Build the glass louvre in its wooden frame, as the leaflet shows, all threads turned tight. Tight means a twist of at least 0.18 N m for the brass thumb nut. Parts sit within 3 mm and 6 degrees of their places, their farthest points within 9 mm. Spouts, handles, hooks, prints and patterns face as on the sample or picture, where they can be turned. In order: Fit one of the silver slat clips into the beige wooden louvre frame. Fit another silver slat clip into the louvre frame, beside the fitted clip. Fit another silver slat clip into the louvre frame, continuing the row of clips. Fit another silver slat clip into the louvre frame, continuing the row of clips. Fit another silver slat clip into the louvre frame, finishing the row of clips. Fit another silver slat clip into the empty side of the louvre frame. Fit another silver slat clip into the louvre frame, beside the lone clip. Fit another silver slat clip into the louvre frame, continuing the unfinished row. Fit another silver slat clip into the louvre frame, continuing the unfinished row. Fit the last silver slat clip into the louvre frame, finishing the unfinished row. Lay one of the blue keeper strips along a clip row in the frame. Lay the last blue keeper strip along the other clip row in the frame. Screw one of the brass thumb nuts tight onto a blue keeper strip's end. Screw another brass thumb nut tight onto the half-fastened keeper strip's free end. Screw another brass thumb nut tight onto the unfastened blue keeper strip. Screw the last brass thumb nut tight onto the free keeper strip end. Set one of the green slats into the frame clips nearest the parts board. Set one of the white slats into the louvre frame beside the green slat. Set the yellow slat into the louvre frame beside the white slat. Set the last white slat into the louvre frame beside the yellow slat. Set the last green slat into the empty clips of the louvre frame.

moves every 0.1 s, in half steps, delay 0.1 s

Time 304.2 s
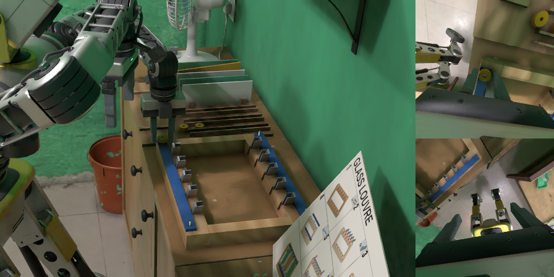C530 R467656544500600500483500402110e456610473 L483720628500600500597500525033e441654686

L500500500500550500467
L500500500500600500500
L500500500500622500500
L500500500500622500500
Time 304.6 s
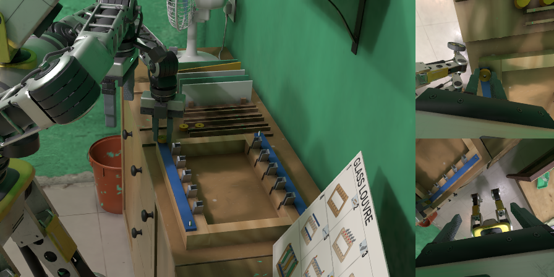C530 R467656544500600500483500402110e456610473 L483720628500600500598500479023e441654686

L500500500500622500500
L500500500500622500500
L500500500500622500500
L500500500500622500500
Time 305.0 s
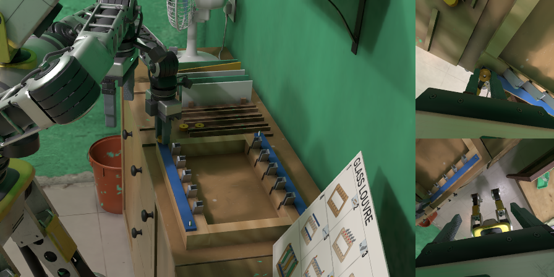C530 R467656544500600500483500402110e456610473 L483720628500600500545500411023e441655686

L498500501500624500500
L498500501500624500500
L498500501500622500500
L498502501500622500500
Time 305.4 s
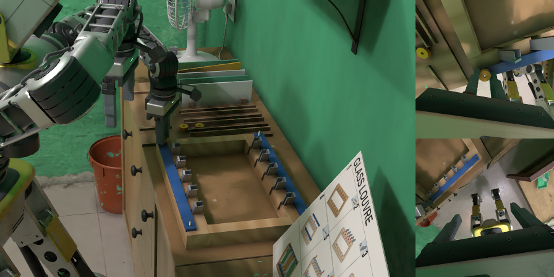C530 R467656543500600500483500402110e456610473 L483720628500600500458500409023e441655686

L498502501500622500500
L498502501500622500500
L498502501500622500500
L498502501500622500500
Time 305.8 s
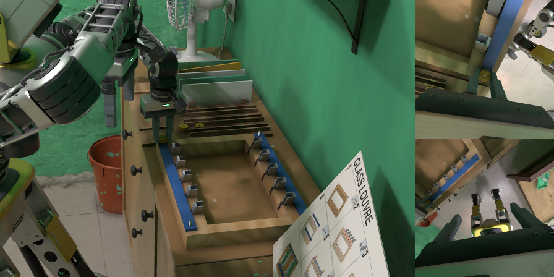C530 R467656543500600500483500402110e456610473 L483720628500600500403500475023e441655686

L498502501500622500500
L500502500500624500500
L501502502500624500500
L501502502500622500500
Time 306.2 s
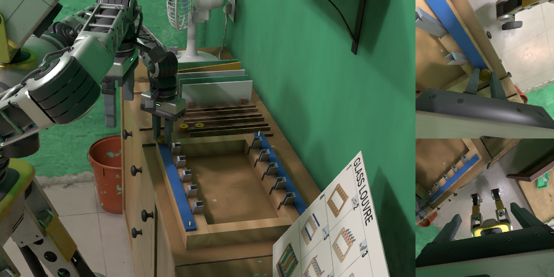C530 R467656544500600500483500402110e456610473 L483720628500600500420500560023e441655686

L501502502500622500500
L500502500500622500500
L500502500500622500500
L500502500500606500500
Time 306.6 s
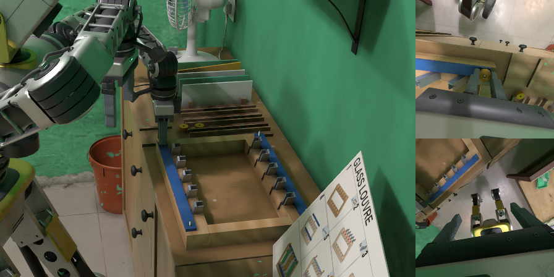C530 R467656544500600500483500402110e456610473 L483720628500600500497500600023e441655686

L500502500500524500500
L500502500500434500510
L500502500500386500500
L500500500500376500500
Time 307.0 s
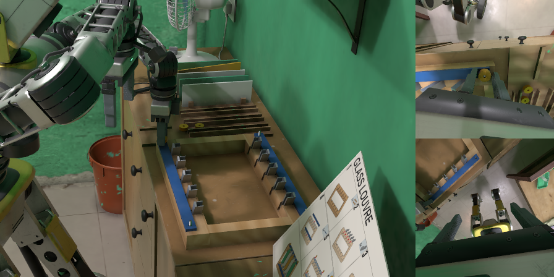C530 R467656544500600500483500402110e456610473 L483720628500600500495500600033e441655686

L500498500500378500500
L500500500500378500500
L502500499500378500500
L502500499500378500500
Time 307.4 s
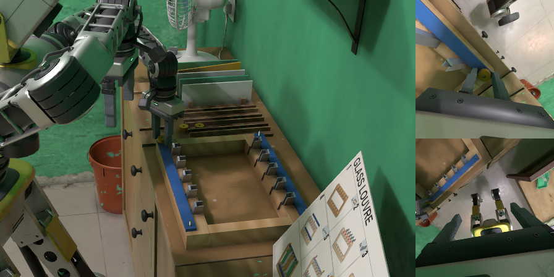C530 R467656544500600500483500402110e456610473 L483720628500600500419500559033e441655686

L500500500500378500500e501494502
L500500500500376500500
L501500502500376500500
L500500500500394500500
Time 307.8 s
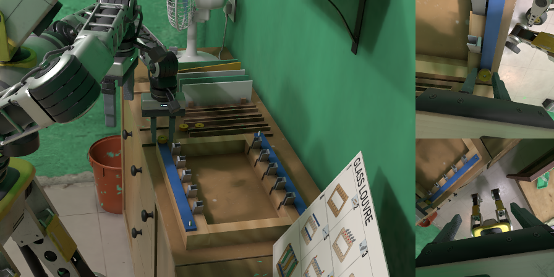C530 R467656544500600500483500401110e456609473 L483720628500600500404500473033e441655686

L500500500500478500500
L500500500500568500466
L500500500500612500500
L500500500500622500500
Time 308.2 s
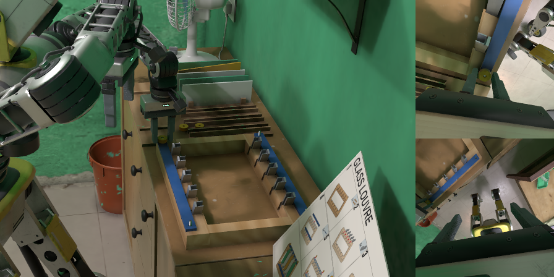C530 R467656544500600500483500402110e456609473 L483720628500600500403500476025e441655686

L500500500500622500500
L500500500500622500500
L500500500500622500500
L500500500498624501500
